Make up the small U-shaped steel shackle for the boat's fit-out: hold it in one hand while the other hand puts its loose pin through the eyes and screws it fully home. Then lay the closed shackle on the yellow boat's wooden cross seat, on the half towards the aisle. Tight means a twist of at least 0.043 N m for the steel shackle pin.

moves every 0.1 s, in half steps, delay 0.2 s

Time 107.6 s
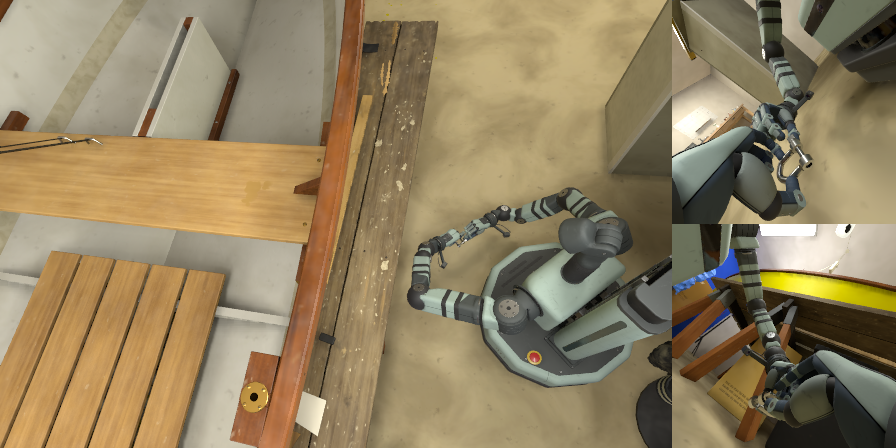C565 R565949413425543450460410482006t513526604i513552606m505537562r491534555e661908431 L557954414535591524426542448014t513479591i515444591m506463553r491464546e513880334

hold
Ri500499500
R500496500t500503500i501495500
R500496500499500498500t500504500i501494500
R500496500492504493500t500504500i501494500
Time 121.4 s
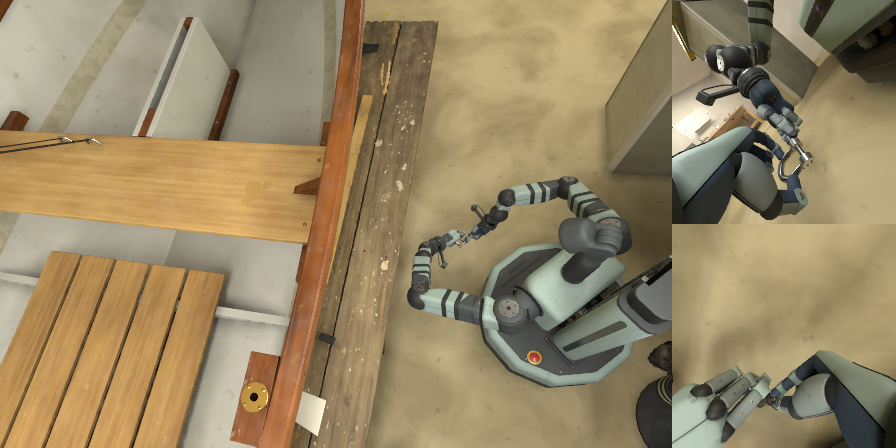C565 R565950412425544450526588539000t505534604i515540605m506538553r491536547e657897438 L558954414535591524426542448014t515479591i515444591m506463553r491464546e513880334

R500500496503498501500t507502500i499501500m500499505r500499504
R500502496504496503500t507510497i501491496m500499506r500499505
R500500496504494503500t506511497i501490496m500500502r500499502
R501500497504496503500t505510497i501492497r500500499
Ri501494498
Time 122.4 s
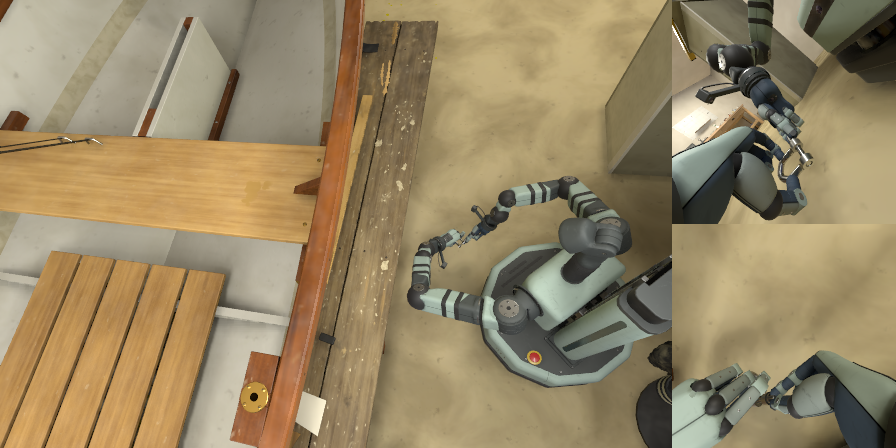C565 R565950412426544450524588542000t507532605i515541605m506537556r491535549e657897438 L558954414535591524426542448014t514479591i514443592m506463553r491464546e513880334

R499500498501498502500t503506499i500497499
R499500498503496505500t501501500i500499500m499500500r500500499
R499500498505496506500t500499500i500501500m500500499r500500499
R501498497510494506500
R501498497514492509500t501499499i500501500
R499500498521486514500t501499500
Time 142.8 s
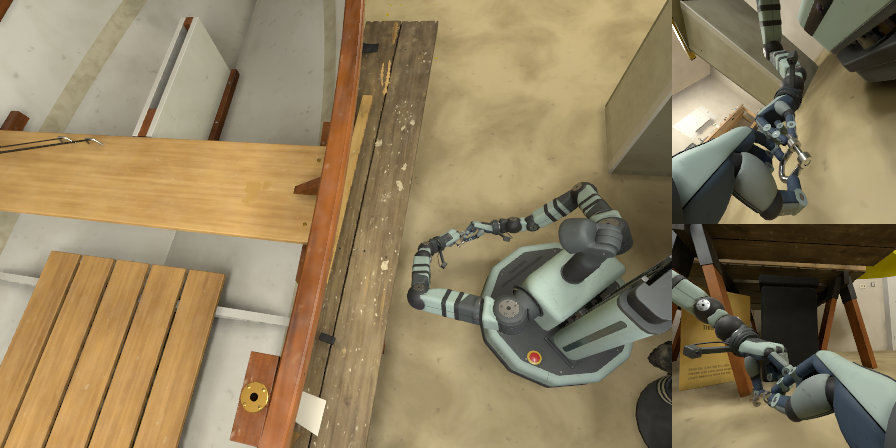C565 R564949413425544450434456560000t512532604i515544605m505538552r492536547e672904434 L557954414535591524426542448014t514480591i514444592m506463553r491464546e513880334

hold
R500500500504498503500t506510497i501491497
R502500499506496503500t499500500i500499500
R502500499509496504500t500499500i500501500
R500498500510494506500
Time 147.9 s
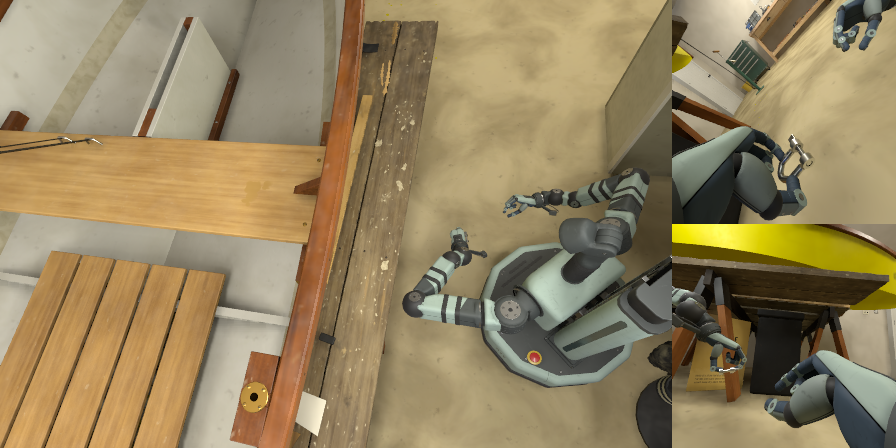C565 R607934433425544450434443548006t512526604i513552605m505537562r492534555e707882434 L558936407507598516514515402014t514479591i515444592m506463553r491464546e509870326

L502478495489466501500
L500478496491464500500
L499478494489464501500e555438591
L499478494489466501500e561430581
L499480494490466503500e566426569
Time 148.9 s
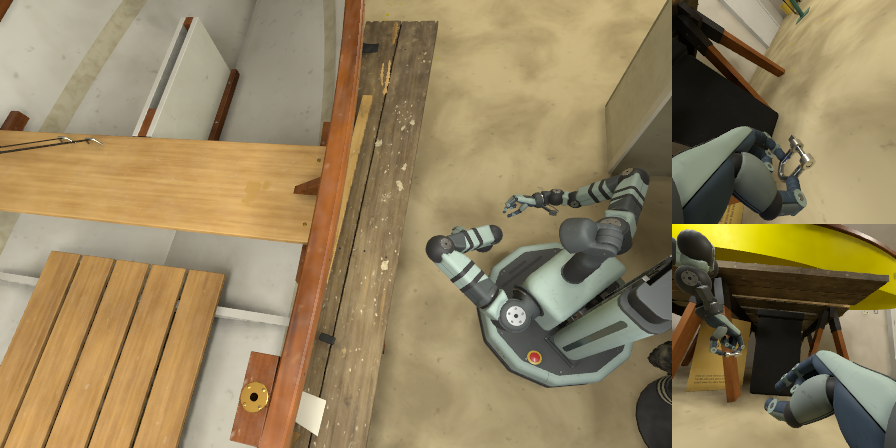C565 R607934433425544450434442548006t512526604i513552605m505537562r492534555e707882434 L558926404499600502568502427014t514479591i515444592m506463553r491464546e531841364

L499498498500498500500
hold
L500498500500500500500
hold
hold
hold
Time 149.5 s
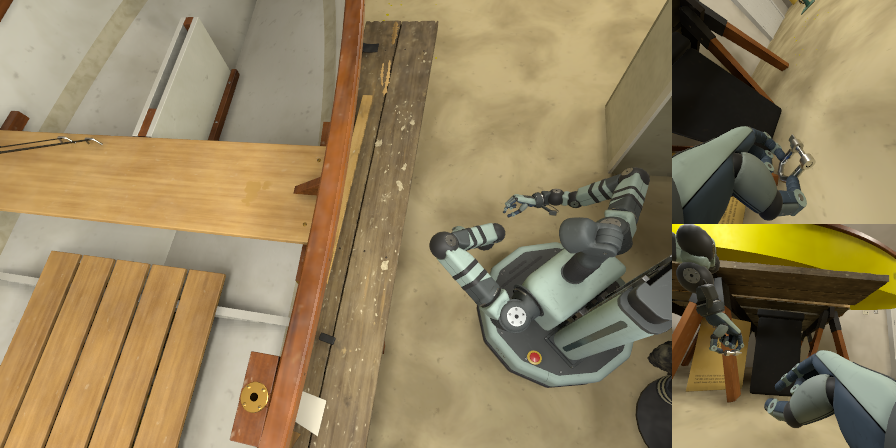C565 R607934433425544450434442548006t512526604i513552605m505537562r492534555e707882434 L558925404499600500571501429014t514479591i515444592m506463553r491464546e534837365

R500496500 L501496497
R500490500e498492501 L501490497e499492498
R500482500e498484501 L500482500e497484499
R500474500e497478499 L500476500e498478501
R499470498e497472499 L500470500e498472501
R499464498e498468501 L500464500e500466500
R500458500e500462500 L499458498e499460498
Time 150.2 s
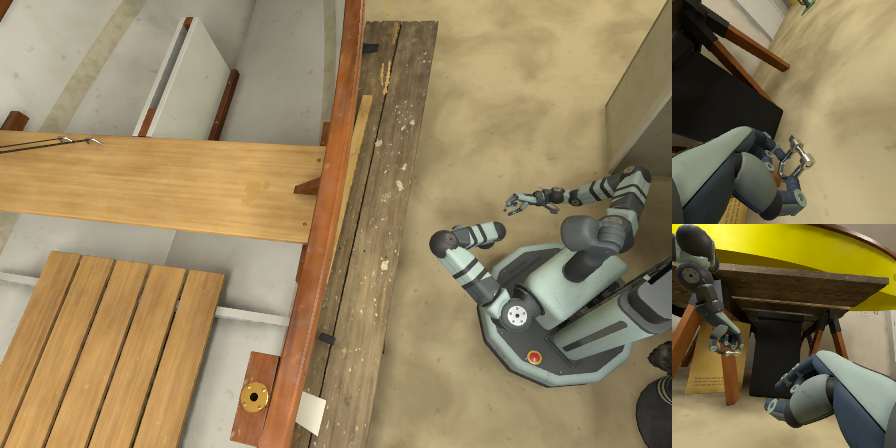C565 R607930433425544450434442548006t512526604i513552605m505537562r492534555e707879434 L558921403499600500571501429014t514479591i515444592m506463553r491464546e534834365

R500452500e502456499 L501452497e499456498
R499446498e502452499 L500446500t502489496i501511495e498450496
R499448498e502454499 L500448500e498452496
R500454500e500458500 L500456500e499456498
R500460500e498462501 L499462498e500462500
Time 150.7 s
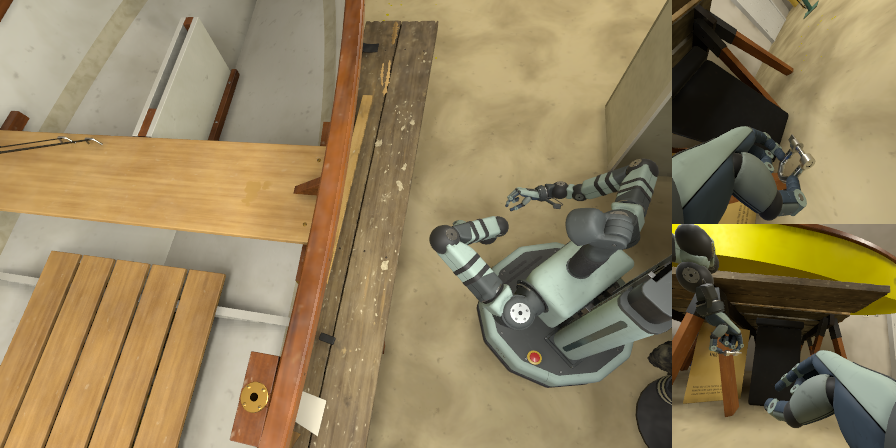C565 R607917433425544450434443548006t512526604i513552605m505537562r492534555e707867433 L558908404499600500571501429014t514479591i515444592m506463553r491464546e534822365

R500460500e498462501 L499460498e500462500
R500458500e498460501 L499458498e499460498
R502458499e498462501 L500460500e498462501
R502458499e500462500 L502458499e498462501
R499460498e498462501 L502458499e500462500
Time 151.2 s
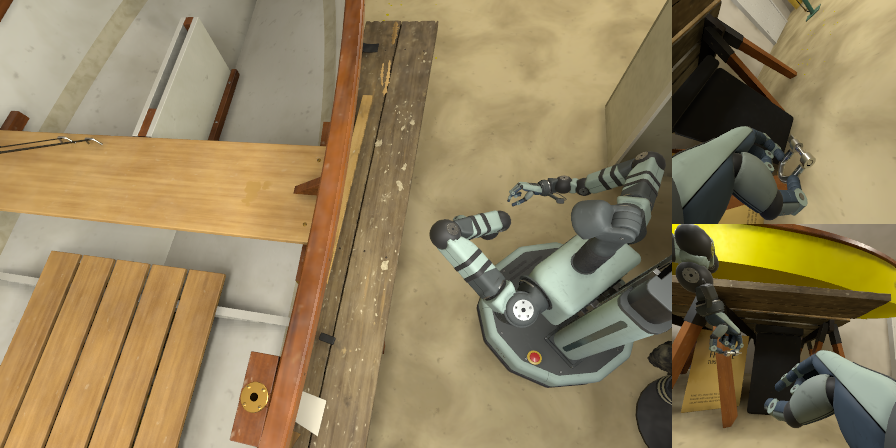C565 R607906433425544450434442548006t512526604i513552605m505537562r492534555e707856434 L558897404499600500571501429014t515480591i514444592m506463553r491464546e534811364

R499462498e498464501 L499462498e499462498
R500464500e497466499 L499466498e498466501
R500460500e497462499 L499460498e498462501
R499454498e498458501 L500454500e500458500
R499456498e498460501 L500456500e499458498
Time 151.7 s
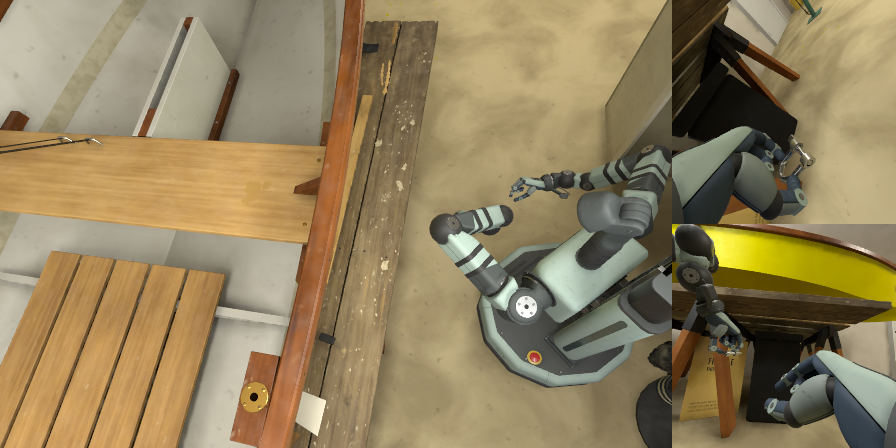C565 R607896433425544450434443548006t512526604i513552605m505537562r492534555e707845433 L558887403499600500571500429014t515480591i514444592m506463553r491464546e534800364

R500458500e500462500 L501460497e499462498
R500462500e498466501 L501464497e498466501
R501462497e498466501 L499462498t500489495e498464501
R499462498e498464501 L500460500e498462501
R500460500e498462501 L500460500e498462501
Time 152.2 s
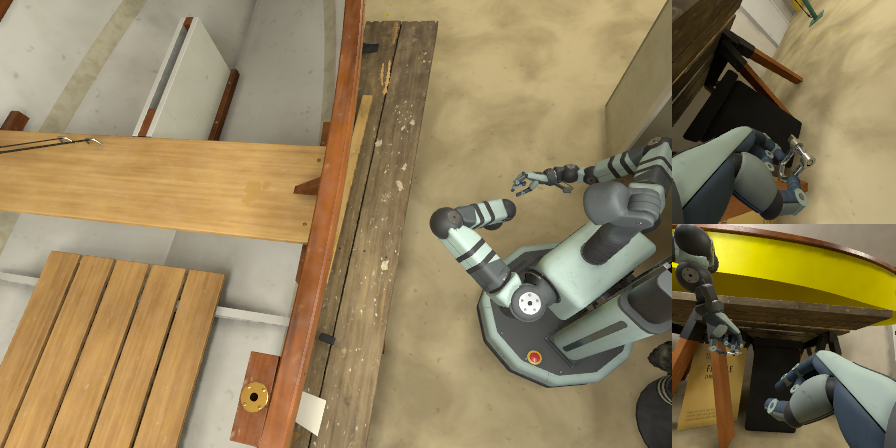C565 R607884433425544450434443548006t512526604i513552605m505537562r492534555e708834433 L558876403499600500571501429014t515480591i514444592m506463553r491464546e534789364

R500460500e498462501 L499462498e498462501
R499456498e498460501 L501458497e499458498
R501460497e498464501 L501460497e500462500
R502462499e498466501 L499462498e498466501
R499460498e498462501 L499460498e497462499
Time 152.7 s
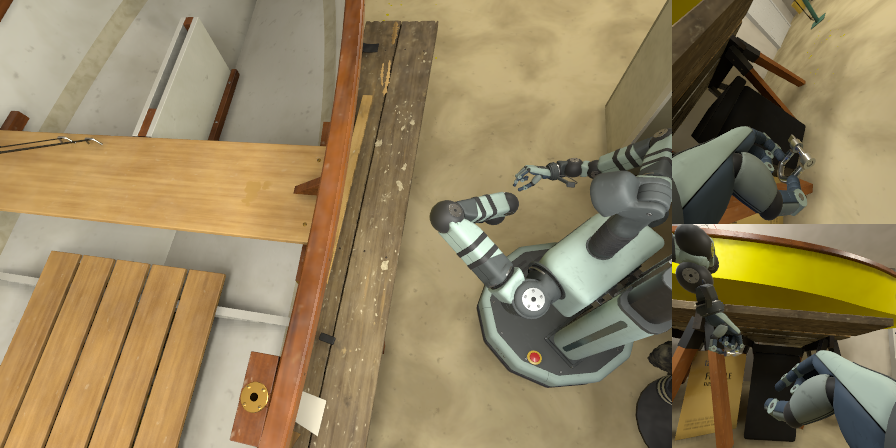C565 R607873433425544450434442548006t512526604i513552605m505537562r492534555e707824434 L558865404499600500571501429014t514479591i514444592m506463553r491464546e534778364

R499460498e498462501 L500460500e500460500
R499458498e500462500 L500458500e500460500
R500460500e498464501 L499460498e498462501
R499458498e498460501 L501458497e497460499
R499458498e498460501 L501458497e497460499
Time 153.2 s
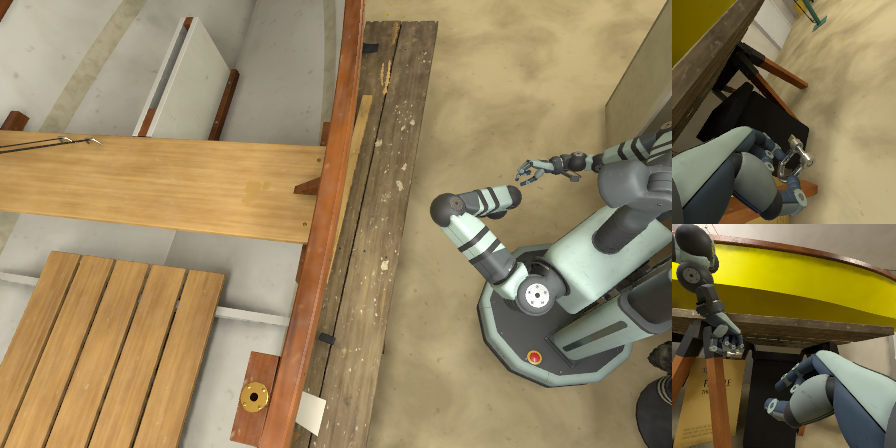C565 R607863433425544450434442548006t512526604i513552605m505537562r492534555e708813433 L558854404499600500571501429014t514479591i514444592m506463553r491464546e534768365

R502458499e498462501 L499458498e497462499
R502462499e498464501 L499462498e498464501
R499460498e498464501 L500462500e500462500
R499460498e498464501 L502462499e500462500
R499462498e498466501 L501462497e497464499
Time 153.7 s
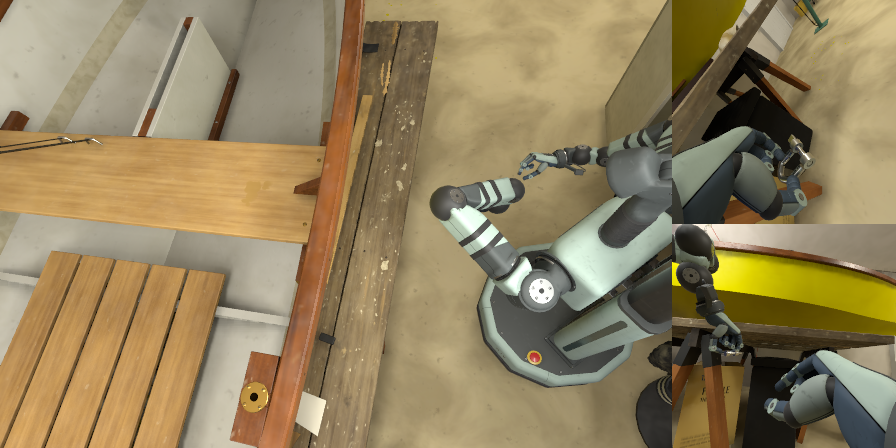C565 R607852433425544450434442548006t512526604i513552605m505537562r492534555e707802433 L558843404499600500571501429014t514479591i514444592m506463553r491464546e534757365

R499462498e498466501 L499462498e497466499
R499464498e497466499 L499464498e497466499
R501464497e497466499 L499464498e498466501
R501466497e494466501 L501466497e499466503
R499472498e492470502 L501472497e500472504
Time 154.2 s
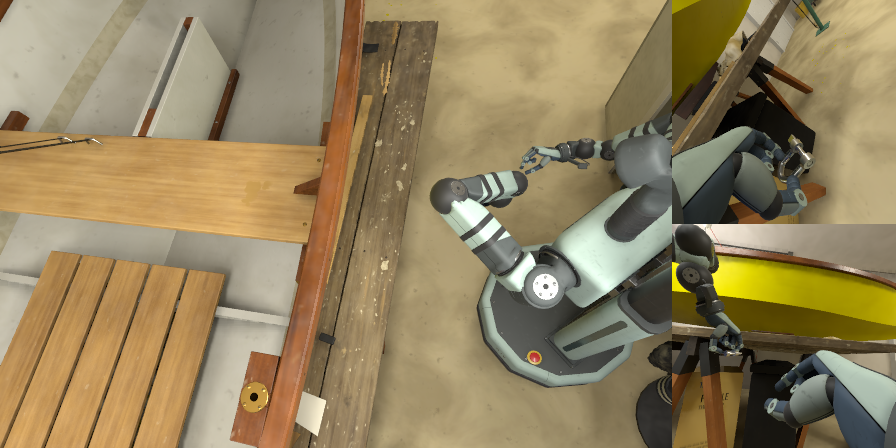C565 R607842433425544450434443548006t512526604i513552605m505537562r492534555e707792433 L558833404499600500571500429014t514479591i514444592m506463553r491464546e534747365

R499478498e494480501 L499478498e499480503
R499486498e498488501 L499486498e497488499
R500492500 L501492497e500496500
Le500500500
R501496497
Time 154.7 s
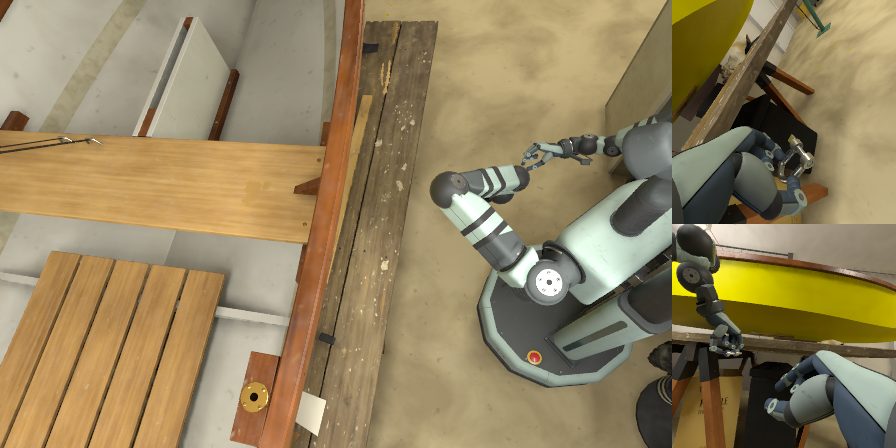C565 R607837433425544450434443548006t512526604i513552605m505537562r492534555e707785434 L558828404499600500571501429014t514479591i514444592m506463553r491464546e534740365

hold
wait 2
R499496498 L499496498
R499490498e498494501 L499490498e499490498
R499484498e498488501 L499484498e500484500
R499476498e498480501 L499476498e500478500
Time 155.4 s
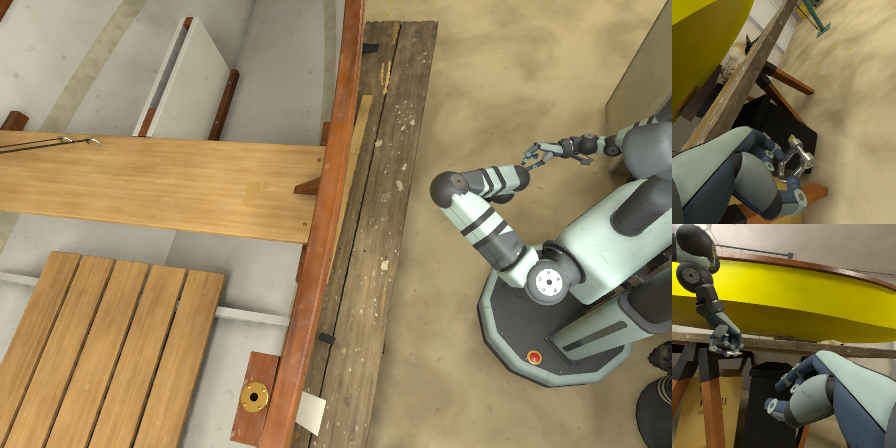C565 R607836433425544450434442548006t512526604i513552605m505537562r492534555e707785434 L558828404499600500571501429014t514479591i514444592m506463553r491464546e534740365

R499470498e498474501 L501472497e498474501
R501464497e498468501 L501464497e498468501
R501460497e498462501 L501458497e499462498
R499454498e500460500 L499454498e498456496
R499448498e504456498 L500448500e497452495
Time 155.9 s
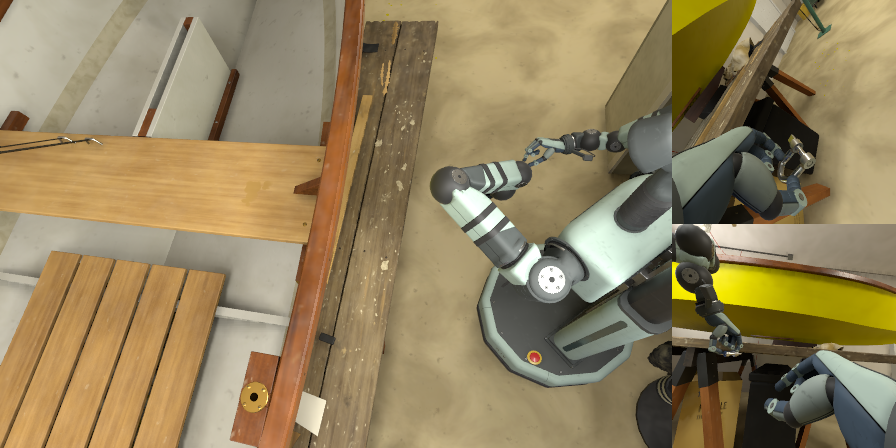C565 R607830433425544450434442548006t512526604i513552605m505537562r492534555e707778434 L558821404499600500571501429014t514479591i514444592m506463553r491464546e534733365

R501452497e500458500 L499452498e499456498
R500456500e498460501 L501458497e499460498
R500462500e498466501 L501464497e498466501
R499462498e498464501 L499462498e497464499
R501460497e498462501 L499460498e497462499
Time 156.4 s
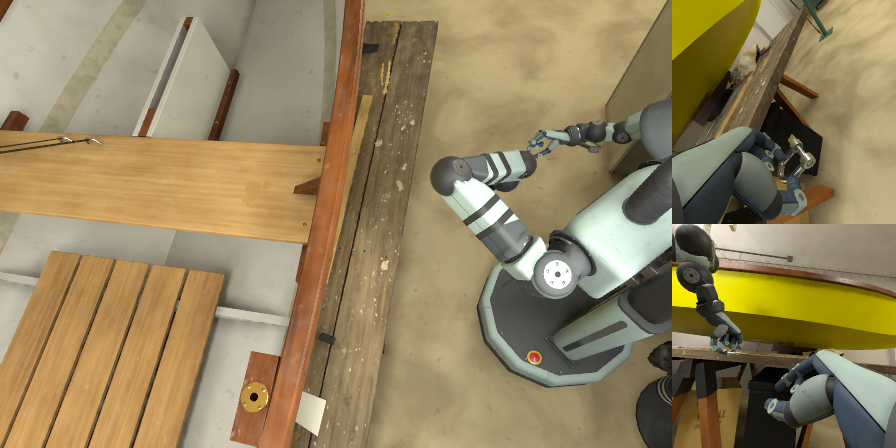C565 R607817433425544450434442548006t512526604i513552605m505537562r492534555e707766433 L558809404499600500571501429014t514479591i514444592m506463553r491464546e534721365

R499460498e498464501 L499460498e500462500
R499458498e498462501 L501460497e499462498
R499462498e498466501 L501464497e498466501
R501464497e497466499 L499464498e498466501
R501460497e498462501 L499460498e497460499
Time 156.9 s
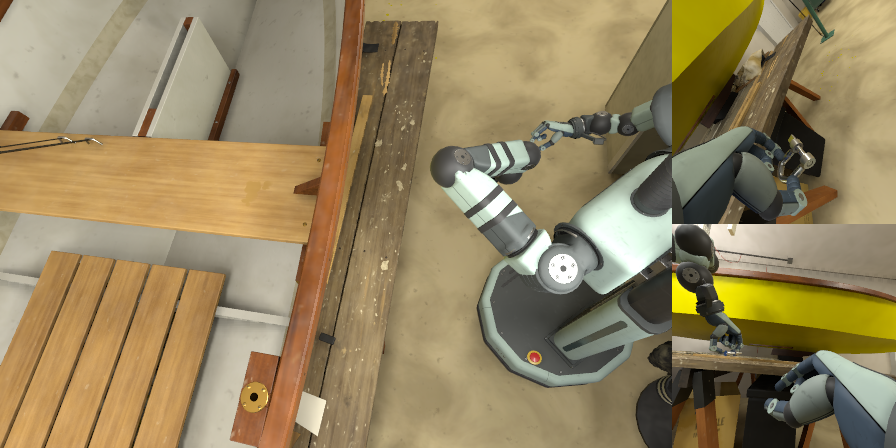C565 R607807433425544450434443548006t512526604i513552605m505537562r492534555e708756434 L558798404499600500571501429014t514479591i514444592m506463553r491464546e534711364

R499458498e498462501 L501458497e499460498
R499462498e498466501 L501462497e498464501
R501460497e498462501 L499460498t499489495e497462499
R501458497e498460501 L499458498e497460499
R499458498e498462501 L500458496e497460499
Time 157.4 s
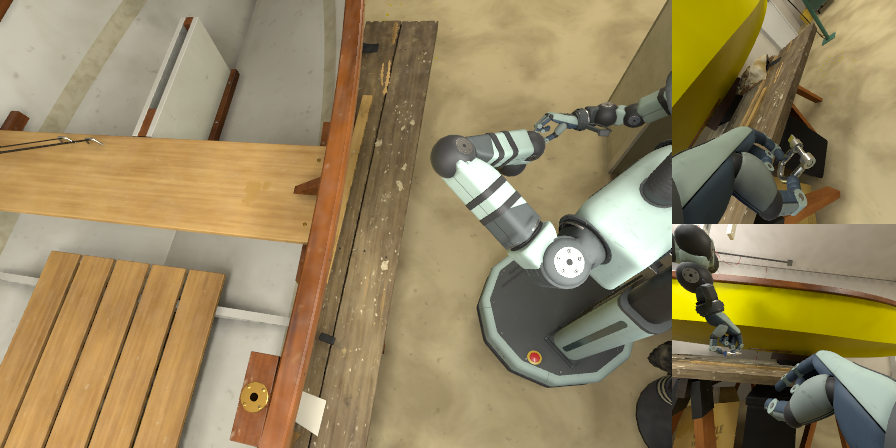C565 R607797433425544450434442548006t512526604i513552605m505537562r492534555e708746433 L558788404499600500571501429014t514479591i514444592m506463553r491464546e534700365

R499460498e498462501 L500460496e497462499
R499460498e496462502 L499460498e497462499
R499460498e498462501 L499460498e498462501
R499456498e498460501 L501456497e500458500
R501456497e498460501 L501458497e499460498
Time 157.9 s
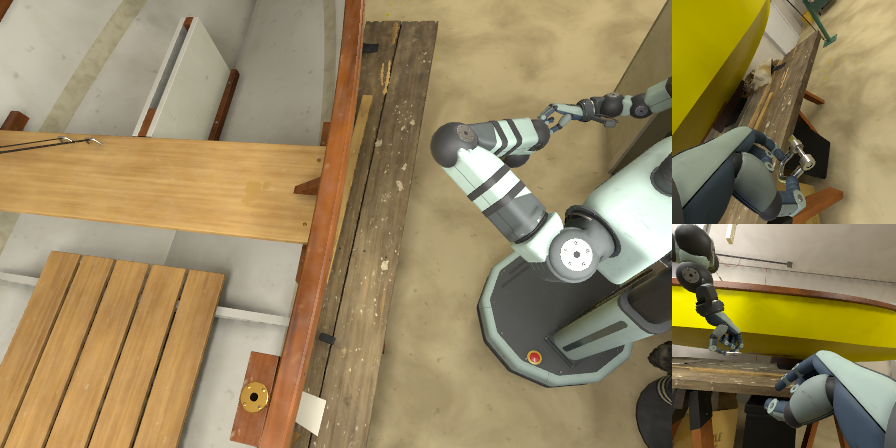C565 R607786433425544450434443548006t512526604i513552605m505537562r492534555e707735433 L558777404499600500571501429014t513479591i514444592m506463553r491464546e534689364

R501462497e498464501 L501462497e497466499
R501464497e497466499 L499464498e497466499
R498458496e498462501 L499460498e499460498
R499460498e498464501 L501462497e500464500
R501464497e498468501 L500464496e498466501
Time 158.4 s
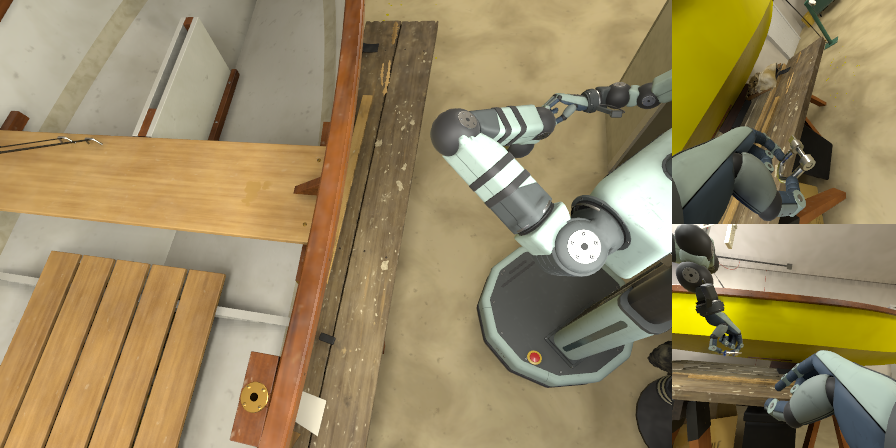C565 R607775433425544450434443548006t512526604i513552605m505537562r492534555e708724433 L558766404499600500571500429014t513479591i514444592m506463553r491464546e534679365

R501464497e496466500 L500464496e497466499
R499460498e496464502 L499460498e497462499
R498458496e498464501 L499458498e497462499
R498460496e498462501 L501458497e497462499
R501460497e498464501 L500462496e498462501
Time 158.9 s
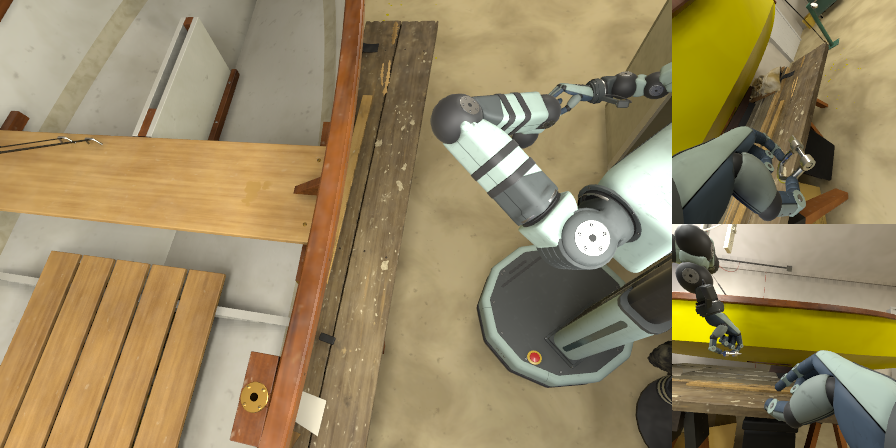C565 R607765433425544450434442548006t512526604i513552605m505537562r492534555e707714433 L558756404499600500571500429014t513479591i514444592m506463553r491464546e534669365

R501458497e498462501 L501460497e498462501
R499460498e498462501 L501458497e497462499
R499460498e496464502 L501460497e497462499
R501460497e498464501 L498462496e497462499
R501460497e498464501 L498462496e497462499
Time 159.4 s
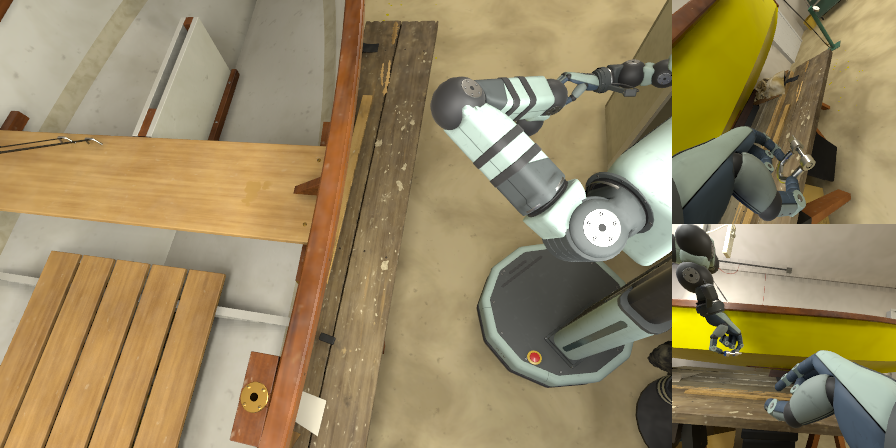C565 R607754433425544450434442548006t512526604i513552605m505537562r492534555e708703433 L558745404499600500571501429014t513479591i514444592m506463553r491464546e534658365

R498460496e496464502 L501460497e497462499
R498464496e496466502 L501464497e498466501
R499468498e494470501 L499470498e499470503
R501476497e492476502 L498476496t502489495e497476504
R500484496e494484501 L501482497e496484502
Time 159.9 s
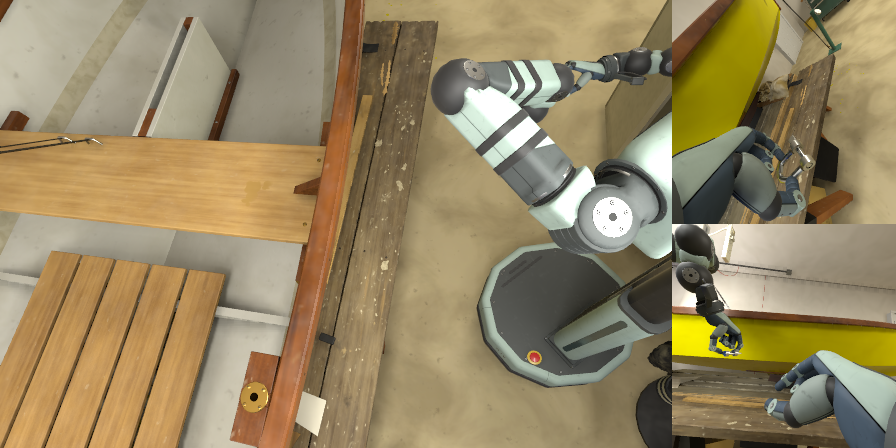C565 R607744433425544450434442548006t512526604i513552605m505537562r492534555e707693433 L558735404499600500571501429014t513479591i514444592m506463553r491464546e534648365

R500490496 L501490497e498492501
R499494498
hold
hold
hold
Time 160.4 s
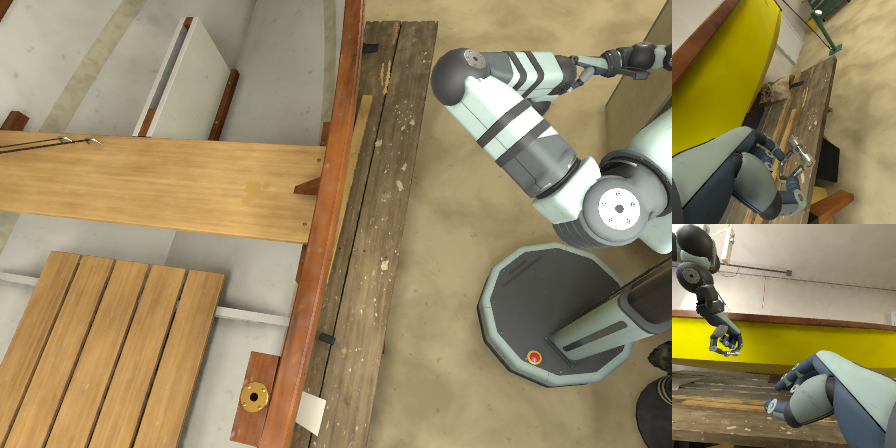C565 R607740433425544450434442548006t512526604i513552605m505537562r492534555e707688434 L558732404499600500571501429014t513479591i514444592m506463553r491464546e534644365

L487468496e498462479
L474440493500498500500e496424454
L465418494502496499500e500404435
L461408494499496498500e506400420
L459402495499496498500e505416414
L459402495
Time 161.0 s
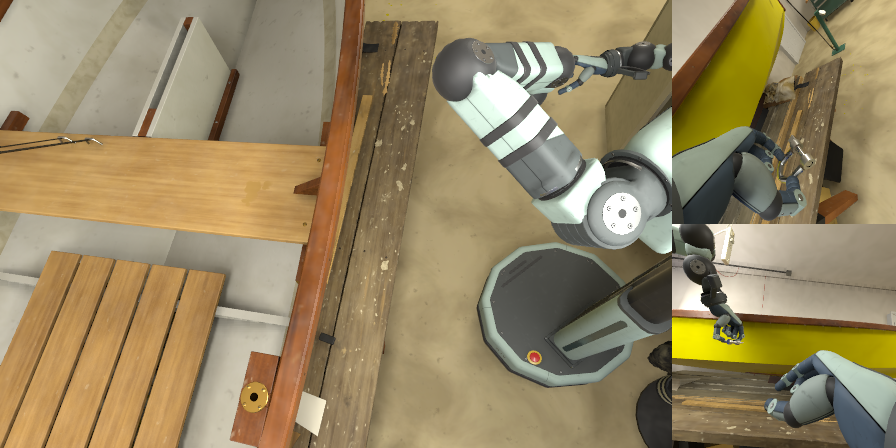C565 R607740433425544450434442548006t512526604i513552605m505537562r492534555e707688434 L553721404499600501572501430014t513479591i514444592m506463553r491464546e534630357

L457402495500496500500
L454404495500496500500
L456404494500496500500e507466431
L455404492500496500500e513468439
L450408490500494500500
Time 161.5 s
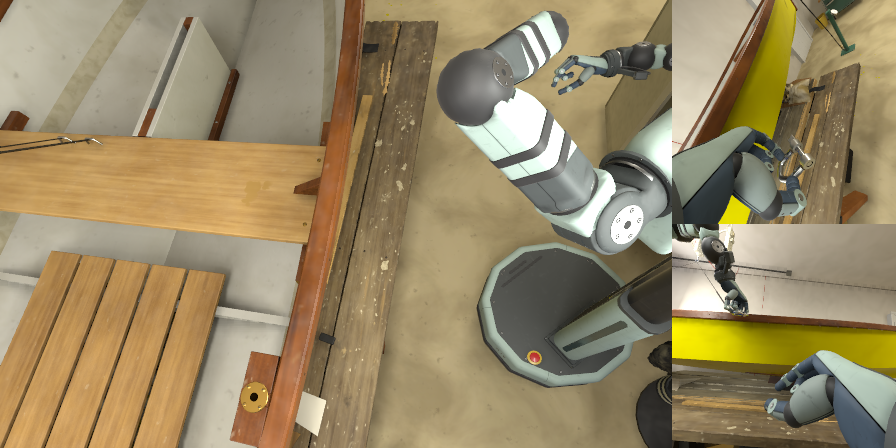C565 R607740433425544450434442548006t512526604i513552605m505537562r492534555e707689434 L541694403500600500574500433014t514479591i514444592m506463553r491464546e534614334

L442412485500494500500
L433420481500492500500
L429426476500492500500
L425430474500492500500
L423432473500490500500
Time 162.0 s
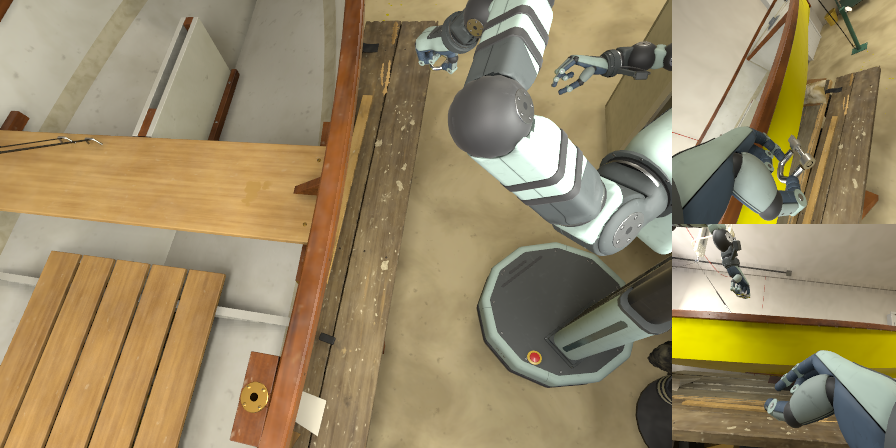C565 R607740433425544450434442548006t512526604i513552605m505537562r492534555e707688434 L526670400500600500577500437014t514479591i514444592m506463553r491464546e535609319

L418444468500490500500
L412460465498490501500
L407478461500492500500
L404492460500492500500
L403502458501492502500
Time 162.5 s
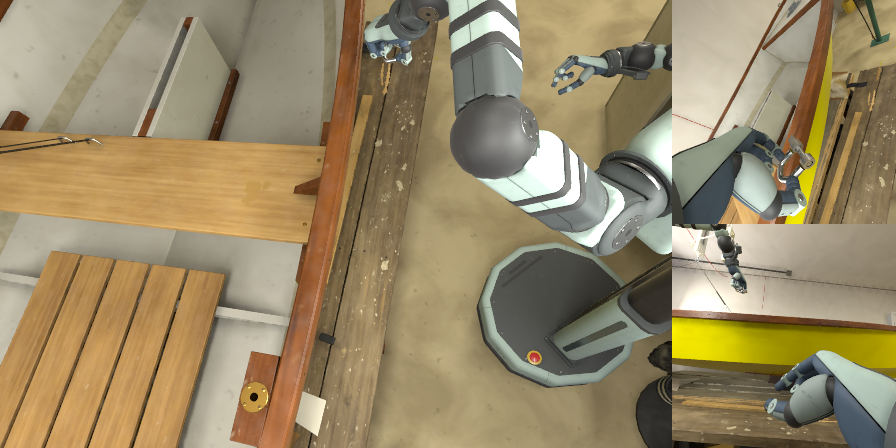C565 R607740433425544450434442548006t512526604i513552605m505537562r492534555e707688434 L504654392500600500582500443014t514479591i514444592m506463553r491464546e535609313

L403506458501492502500
L405506457500492500500
L405504457500492500500e477522512
L405506457500492500500
L405506457500492500500
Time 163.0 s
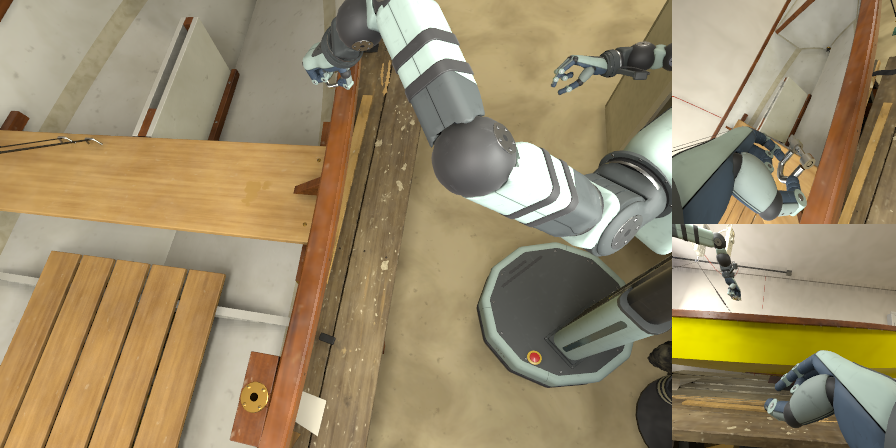C565 R607740433425544450434443548006t512526604i513552605m505537562r492534555e707688434 L477654381501600500586500450014t514479591i514444592m506463553r491464546e530613310

L406508459501492502500
L406512459499492503500
L411526459498494501500
L414542461500496500500
L422556464501496502500
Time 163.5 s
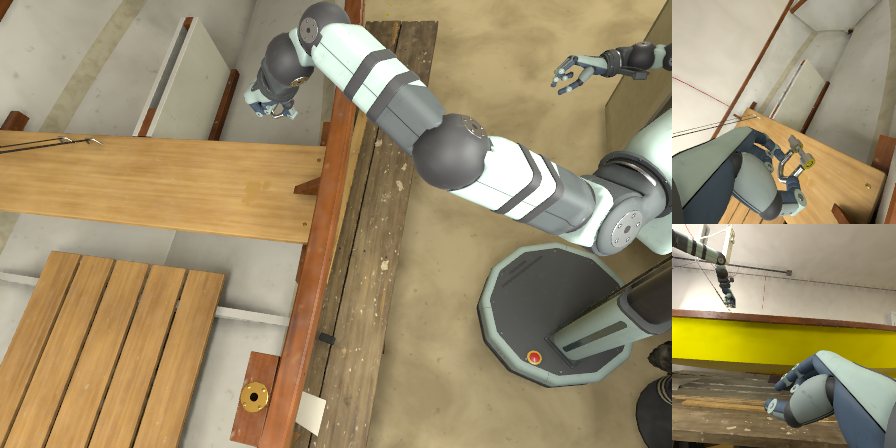C565 R607740433425544450434442548006t512526604i513552605m505537562r492534555e707688434 L451656370501600500590500456014t514479591i514444592m506463553r491464546e525619318

L430568466
L439576469
L448582473
L460584480
L475582486
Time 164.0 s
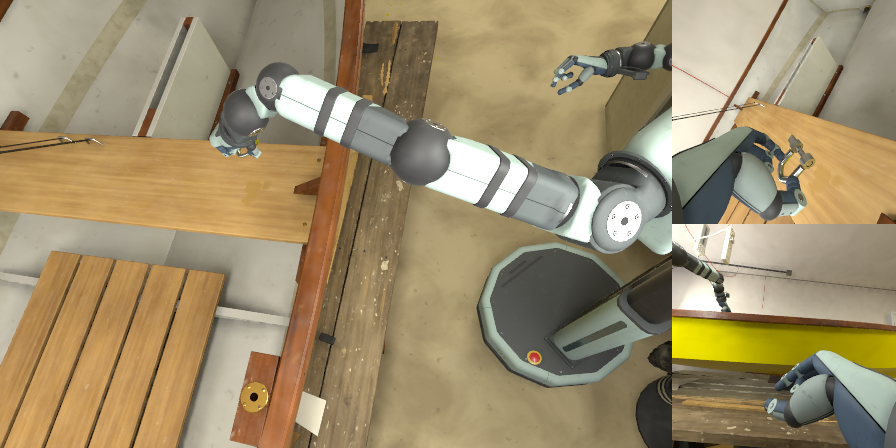C565 R607740433425544450434443548006t512526604i513552605m505537562r492534555e707688433 L430673361500600500591499458014t514479591i514444592m506463553r491464546e516634326

L489572492
L501556497
L504530500
hold
hold
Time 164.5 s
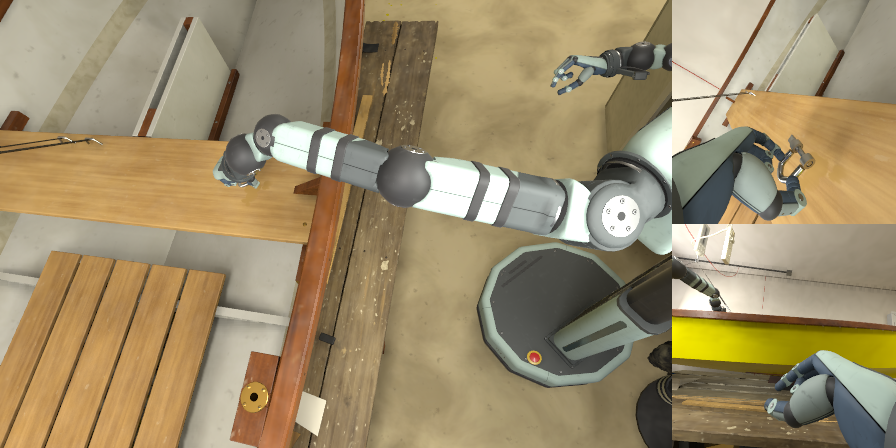C565 R607740433425544450434443548006t512526604i513552605m505537562r492534555e707688433 L423694358500600500591500458014t514479591i514444592m506463553r491464546e511644323

hold
hold
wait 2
L505498497
L507498496
L507498496
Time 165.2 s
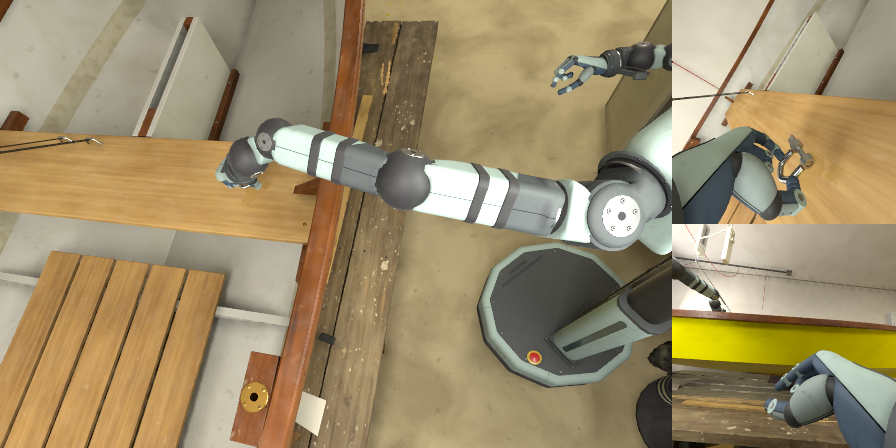C565 R607740433425544450434443548006t512526604i513552605m505537562r492534555e707688433 L423695358500600500591500458014t514479591i514444592m506463553r491464546e511644322

hold
hold
hold
L504500498
L505506497
L505510497
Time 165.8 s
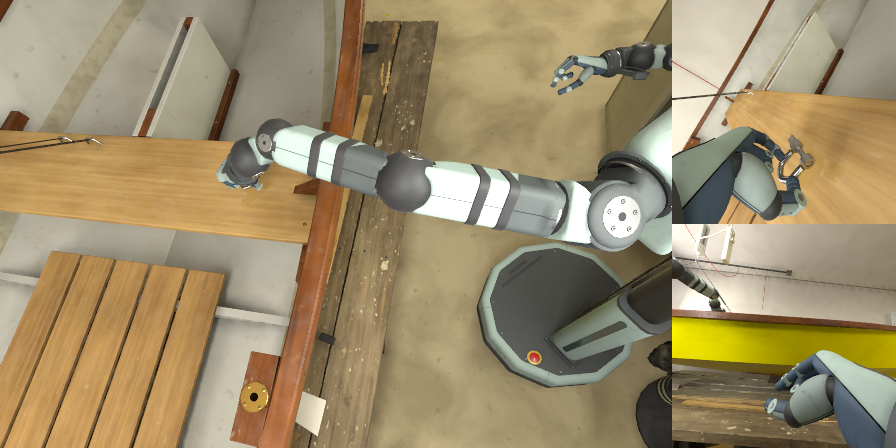C565 R607740433425544450434443548006t512526604i513552605m505537562r492534555e707688433 L424695358500600500591500458014t514479591i514444592m506463553r491464546e511644321

L504508498
L504510498
L504510498
L504508498
L504508498
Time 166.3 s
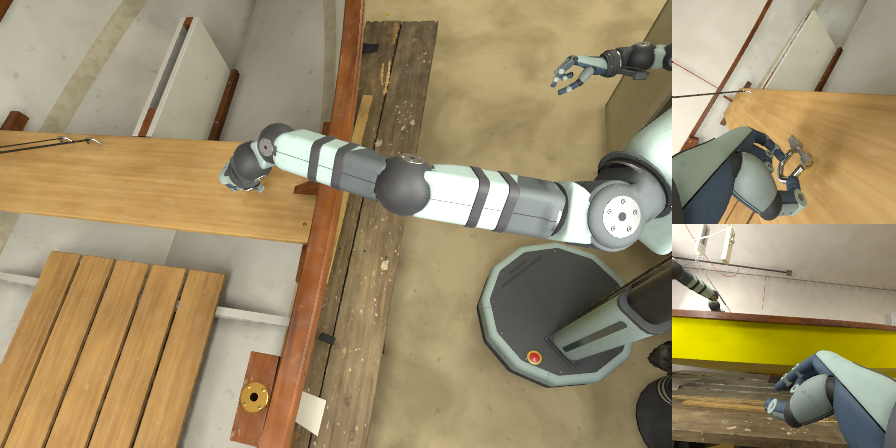C565 R607740433425544450434443548006t512526604i513552605m505537562r492534555e707688433 L424698358500600500591500458014t514479591i514444592m506463553r491464546e511644320

L504510498
L504510498
L504508500
L504508500
L504510498
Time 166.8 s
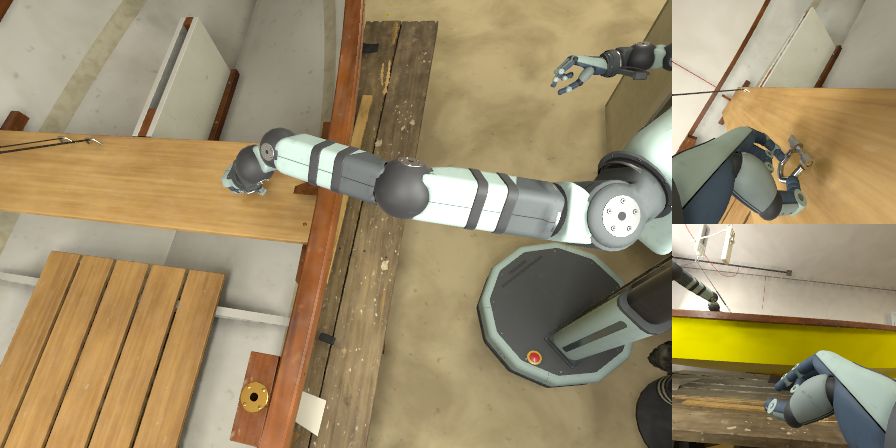C565 R607740433425544450434443548006t512526604i513552605m505537562r492534555e707688433 L424701358500600500591500458014t514479591i514444592m506463553r491464546e510646319

L504510498
L504508498
L504508498
L504508498
L504508498
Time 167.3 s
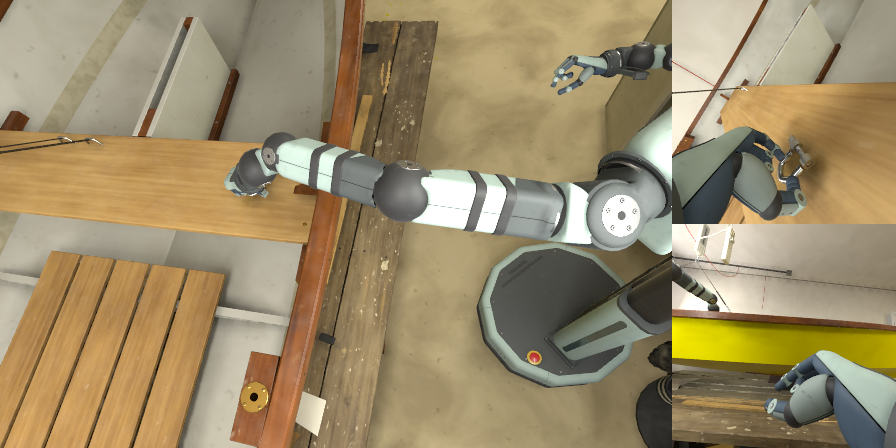C565 R607740433425544450434443548006t512526604i513552605m505537562r492534555e707688433 L424704358500600500591500458014t514479591i514444592m506463553r491464546e510647319

L504510500
L504510500
L504496498
hold
hold
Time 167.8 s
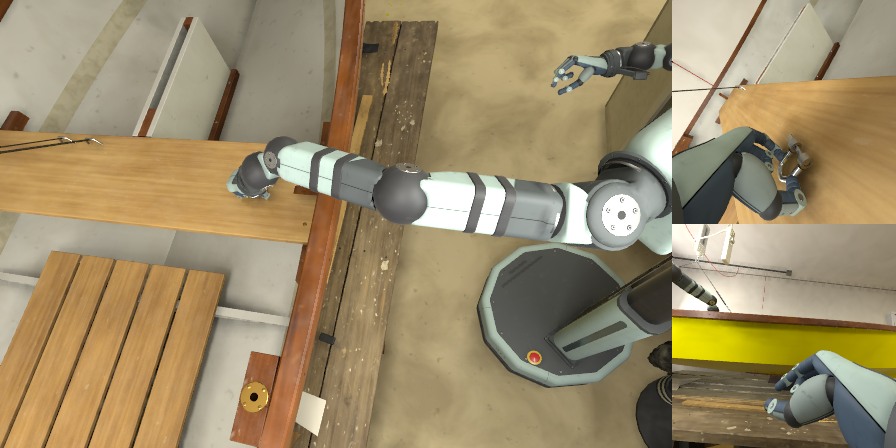C565 R607740433425544450434442548006t512526604i513552605m505537562r492534555e707688433 L424707358500600500591500458014t514479591i514443592m506463553r491464546e510648318

hold
hold
hold
Lt500492497i501508497
Lt500497499i500503499
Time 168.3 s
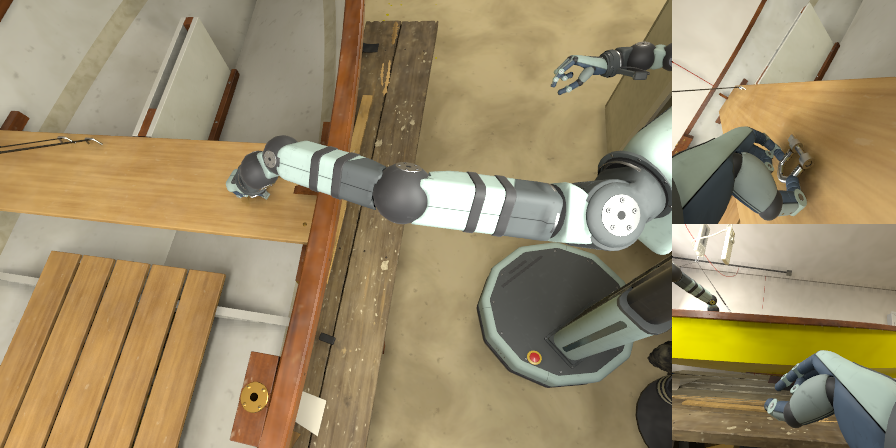C565 R607740433425544450434443548006t512526604i513552605m505537562r492534555e707688433 L424706358500600500591500458014t514479591i514444592m506463553r491464546e510647318

Lt500501500i500499500
hold
Lt500502500
Li500499500
Lt500504500i500497500
